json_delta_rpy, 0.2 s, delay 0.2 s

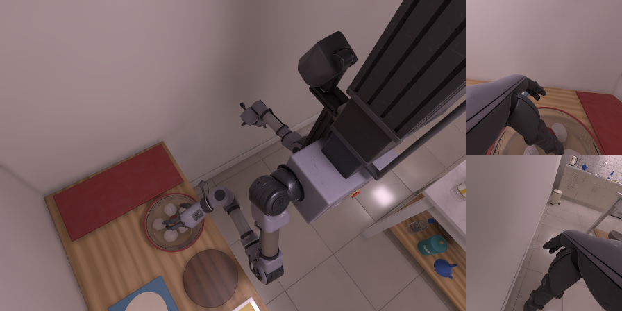R 562 -170 824, 31 6 -95, -14 -98 -11, 96, tips 15 -12 123, 26 105 124, 5 106 125, -16 106 122, -40 102 103. L 251 464 1014, 50 48 -72, 45 -86 -26, 92, tips 15 8 124, 25 -99 125, 5 -99 125, -11 -40 66, -27 -38 59. Base. Camera -132 549 2242, 35 -32 -88, -54 -84 8

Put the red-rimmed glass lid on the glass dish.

{"left": {"position": {"x": -4.9, "y": -4.0, "z": 20.2}, "grip": 1.00, "index": {"index_x": 0.1, "index_y": -1.1, "index_z": -0.5}}}
